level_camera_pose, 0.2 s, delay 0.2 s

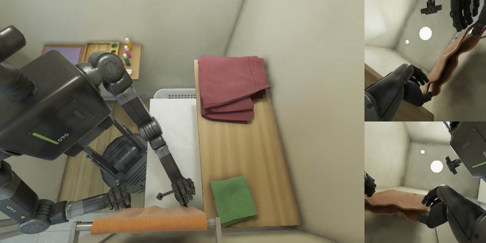R -165 630 -45, 50 -67 -55, -20 -71 68, 26, tips 15 26 124, 21 67 126, 4 68 125, -13 68 122, -28 70 110. L 24 633 -39, 26 -71 -66, 26 71 -66, 26, tips 15 -26 124, 21 -67 125, 4 -67 126, -12 -68 122, -28 -70 109. Base. Camera 987, 2 92 39, 100 -3 0
R459657239550433445480429568026t500500500i500500500m500500500r500500500l500500500 L506658240526429434526571434026t500500500i500500500m500500500r500500500l500500500 B500500500

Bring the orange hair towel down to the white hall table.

R459652238i500500499 L506654240526429434526571434026m500501499
